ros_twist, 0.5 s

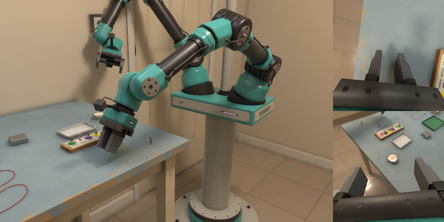R 512 -306 193, 68 61 -40, 73 -63 26, 94. L 873 98 53, 57 -4 -82, -7 -100 0, 27. Camera 1330 678 399, -74 -59 -32, -63 78 0

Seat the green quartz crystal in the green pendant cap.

right_twist: {linear: {x: 0.000, y: 0.000, z: 0.000}, angular: {x: 0.00, y: 0.00, z: 0.00}}
right_gripper: {position: 0.094}
left_twist: {linear: {x: 0.002, y: 0.001, z: -0.049}, angular: {x: 0.00, y: 0.00, z: 0.00}}
left_gripper: {position: 0.019}
